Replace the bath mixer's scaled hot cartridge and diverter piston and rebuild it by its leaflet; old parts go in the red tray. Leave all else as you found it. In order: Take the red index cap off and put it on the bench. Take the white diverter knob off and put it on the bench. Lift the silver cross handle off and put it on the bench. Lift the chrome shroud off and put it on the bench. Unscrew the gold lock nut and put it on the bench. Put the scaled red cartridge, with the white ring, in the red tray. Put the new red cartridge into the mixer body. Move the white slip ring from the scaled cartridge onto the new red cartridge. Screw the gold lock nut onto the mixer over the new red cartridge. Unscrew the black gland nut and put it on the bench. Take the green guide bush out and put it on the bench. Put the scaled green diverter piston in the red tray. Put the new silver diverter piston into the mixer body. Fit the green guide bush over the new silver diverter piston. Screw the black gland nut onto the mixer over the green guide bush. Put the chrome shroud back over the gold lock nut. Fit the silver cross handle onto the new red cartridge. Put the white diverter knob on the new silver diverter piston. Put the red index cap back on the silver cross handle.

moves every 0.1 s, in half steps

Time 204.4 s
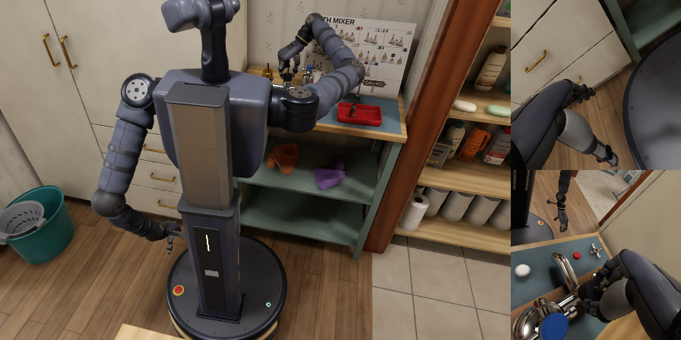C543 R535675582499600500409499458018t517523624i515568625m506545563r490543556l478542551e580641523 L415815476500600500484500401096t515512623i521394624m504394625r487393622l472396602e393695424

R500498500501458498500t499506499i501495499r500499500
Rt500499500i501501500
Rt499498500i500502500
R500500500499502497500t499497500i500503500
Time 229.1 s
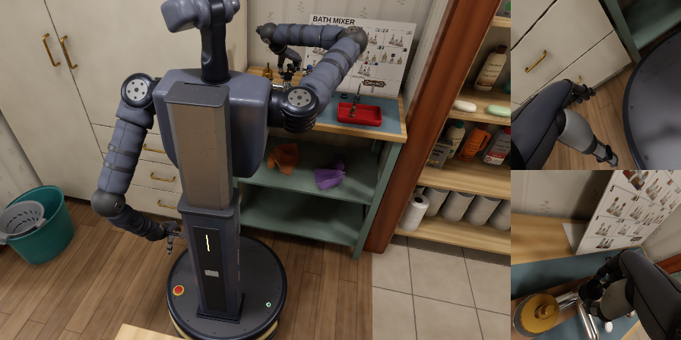C543 R535674582500600501587500549019t515523624i515572626m506543574r490540566l479539560e577614522 L415815476500600500484500401096t515512623i521394624m504394625r487393622l472396602e393695424

R500500500498490499500t502514497i502483496m500500497r500500497l501500497
R498500499500466500500t501518495i502481494m500500497r500500497
R498500499500440500500t502519495i503480495m500500497r500500497l501501497
R501500498500414500500t501518495m500500497r500500497e559508448
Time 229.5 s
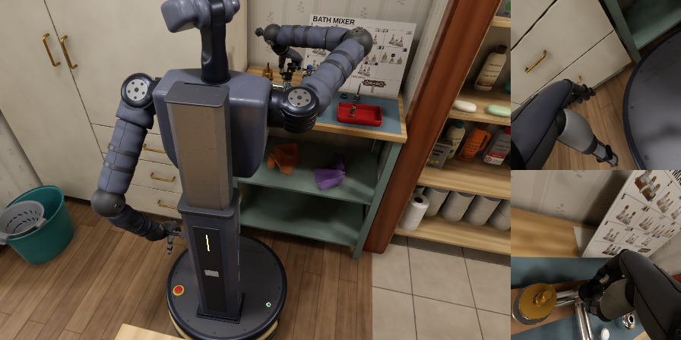C543 R535674582500600500573500568016t515525624i515570625m507544571r490540562l479540557e582615518 L415815476500600500484500401096t515512623i521394624m504394625r487393622l472396602e393695424

R500500500500400500500m500500497r500500497l500500498
R500500500499394502500i502480494m500500497r500500497l500500498e565518431
R498500499499396502500
R498500499502404501500m500500497r500501497l500501498e540514450
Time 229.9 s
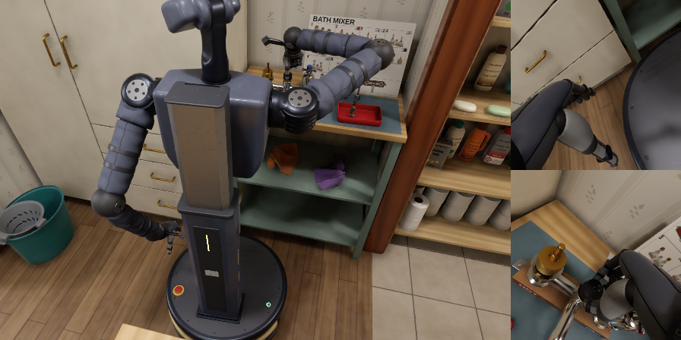C543 R535674582500600499515501599017t515525624i515569626m507544567r490540559l479540554e595618505 L415815476500600500484500401096t515512623i521394624m504394625r487393622l472396602e393695424

R500500500502412501500
R500500500500416500500m500500497l500501498
R500500500499420502500
R500500500499420502500i503481495m500501498r499501499l500501499e501518504
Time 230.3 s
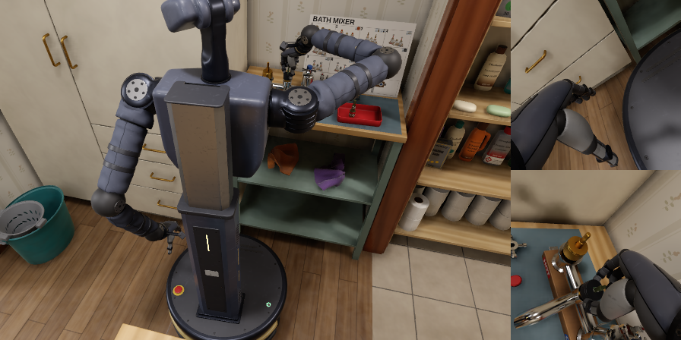C543 R535674582500600500446501584017t515524624i514569625m507544563r490541557l478541552e600622501 L415815476500600500484500401096t515512623i521394624m504394625r487393622l472396602e393695424

R500500500500418500500
R500500500500416500500
R500502500500408500500r500502499e472528546
R500502500500400500500
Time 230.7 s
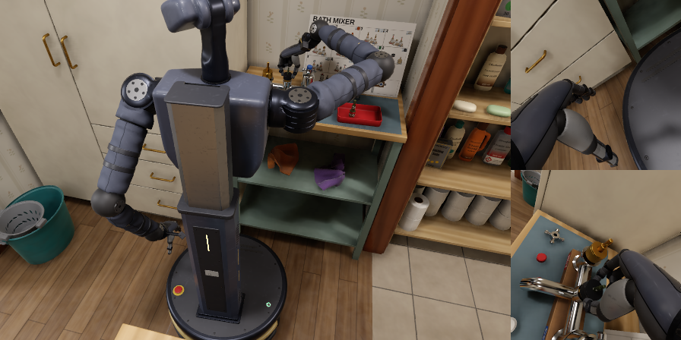C543 R535674582500600500407500537017t516524624i514569625m507545562r490542556l478542551e596627507 L415815476500600500484500401096t515512623i521394624m504394625r487393622l472396602e393695424

R498500499500394500500
R498502499500392500500e431514574
R498502499500402500500
R498502499500420500500t499518495i503482495
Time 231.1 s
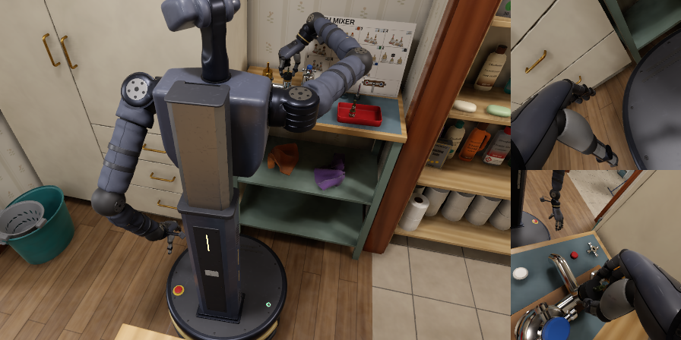C543 R535674582499600500405499470017t516524624i514569625m507545562r490543556l478542551e583630521 L415815476500600500484500401096t515512623i521394624m504394625r487393622l472396602e393694425

R498500499499448497500t499509498i501492498
Rt500501500i500501500
R500500500501494498500t500499500i500502500
Rt500498500i500503500
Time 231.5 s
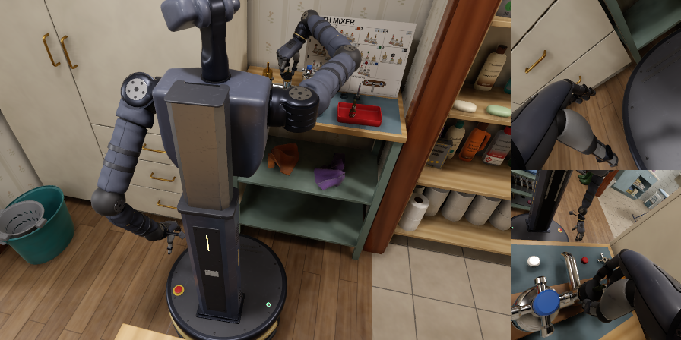C543 R535674582499600500418499443020t516522624i514570625m507545562r490543556l478542551e577631526 L415815476500600500484500401096t515512623i521394624m504394625r487393622l472396602e393694425

Rt499497500i500504500
Rt500497500i500504500
Rt500498500i500503500m500500501
Rm500499505r500499502l500500503
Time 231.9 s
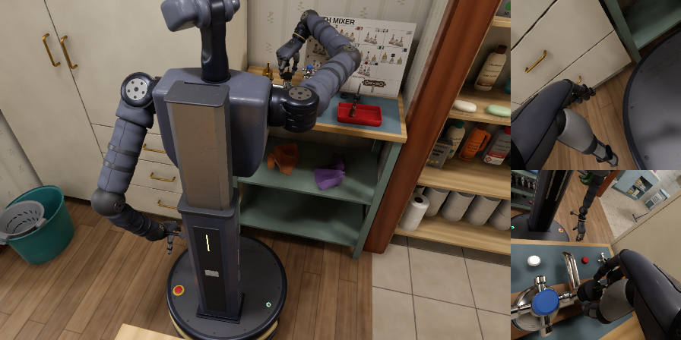C543 R535674582499600500419500442025t516519624i514575625m507545563r490543556l478542551e577631526 L415815476500600500484500401096t515512623i521394624m504394625r487393622l472396602e393694425

Rt499500500m500498507r500498506l501498505
Rm500499507r500498504l501498506
R500500500500518500500m500500506r500498506e513490492
R500500500500542500500i501500500m500501504r500499505
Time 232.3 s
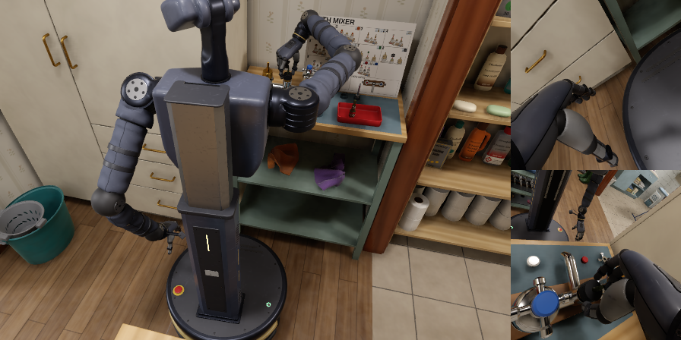C543 R535674582500600500416500446025t515519624i514575625m507543571r490541562l479540557e578630525 L415815476500600500484500401096t515512623i521394624m504394625r487393622l472396602e393695424

R501500498500570500500m500501503l500500502
R501498498500592500500r500500502
R503500499500604500500l500499501e570490429
R500498500502606501500
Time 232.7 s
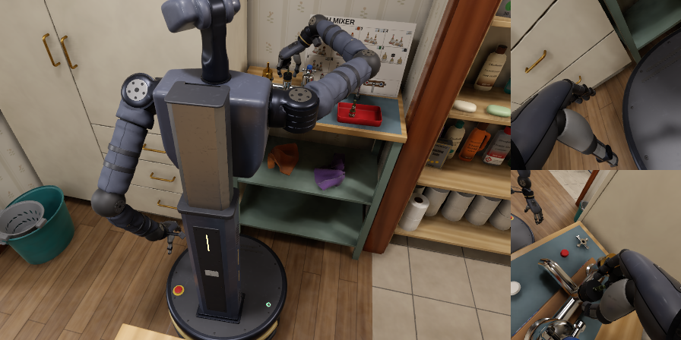C543 R535674582501600500400501496025t515519624i515575625m507544574r490540566l478540559e591629513 L415815476500600500484500401096t515512623i521394624m504394625r487393622l472396602e393695424

R498498499502600501500e547472435
R498498499501592503500e530458449
R500500500501586503500
R500500500502582501500
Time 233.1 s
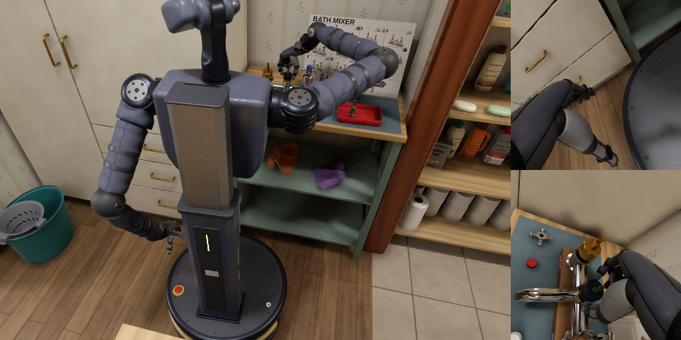C543 R535674582500600499427501568025t515519624i515575625m507544574r490540566l478539559e599621502 L415815476500600500484500401096t515512623i521394624m504394625r487393622l472396602e393695424

R500498500502578501500
R498498499500578500500
R498500499500580500500e487484515
R499500502500582500500e482498528
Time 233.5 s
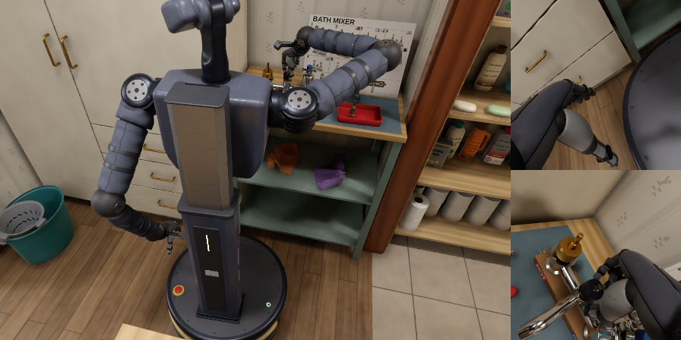C543 R535674581500600500477500597026t515519624i515575625m507544574r490540566l478539559e598615501 L415815476500600500484500401096t515512623i521394624m504394625r487393622l472396602e393695424

R499500502500590500500
R499502502500600500500
R497500501500606500500e436474565
R498500499498608499500t500502500i500498500
